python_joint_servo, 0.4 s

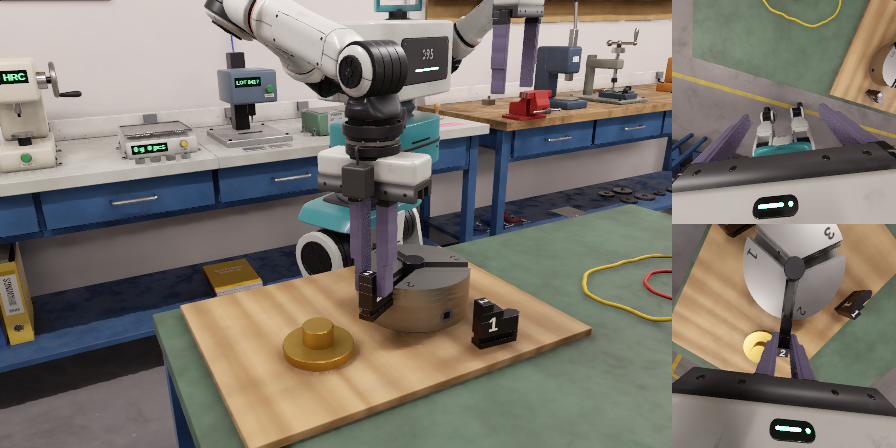R joints -30 116 6 76 -61 72 -106, 417 -588 96, 1 0 -100, 100 9 1, 19. L joints 128 2 -94 81 -52 94 -101, 368 -58 293, 0 0 -100, 0 -100 0, 128. Torso joints 384. Base. Camera 773 -1094 394, -60 73 -33, 78 63 -3
right.servo_j([-0.517, 2.019, 0.109, 1.329, -1.061, 1.256, -1.843])
right.gripper.move(0.019)
left.servo_j([2.239, 0.034, -1.641, 1.410, -0.905, 1.636, -1.767])
left.gripper.move(0.128)
torso.move(0.384)
base.move(0.000, 0.000, 0.000)

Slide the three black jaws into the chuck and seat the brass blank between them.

right.servo_j([-0.501, 2.019, 0.101, 1.343, -1.065, 1.259, -1.833])
right.gripper.move(0.000)
left.servo_j([2.239, 0.036, -1.640, 1.413, -0.905, 1.635, -1.766])
